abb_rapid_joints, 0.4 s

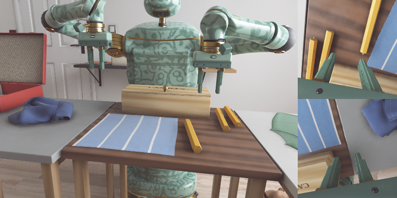R joints 137 50 -98 118 -105 115 -150, 464 -207 193, 0 0 -100, 0 -100 0, 30. L joints 116 46 -85 111 141 -122 111, 511 202 135, -1 0 -100, 6 -100 0, 46. Torso joints 151. Base. Camera 1188 120 272, -95 -17 -26, -18 98 2
T_ROB_R: MoveAbsJ [137.2,50.1,-97.8,118.4,-105.3,115.1,-150.5], vmax, fine, tool0;
T_ROB_R: g_MoveTo 30.0;
T_ROB_L: MoveAbsJ [115.8,46.4,-84.8,110.9,140.9,-121.8,110.9], vmax, fine, tool0;
T_ROB_L: g_MoveTo 45.9;
Set_torso [151.4];
Set_base [0.0,0.0,0.0];

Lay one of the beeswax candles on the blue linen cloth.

T_ROB_R: MoveAbsJ [136.9,54.3,-101.2,115.9,-108.3,114.7,-157.4], vmax, fine, tool0;
T_ROB_R: g_MoveTo 23.8;
T_ROB_L: MoveAbsJ [111.1,36.0,-85.7,101.7,132.5,-117.0,112.0], vmax, fine, tool0;
Set_base [0.0,0.2,0.0];
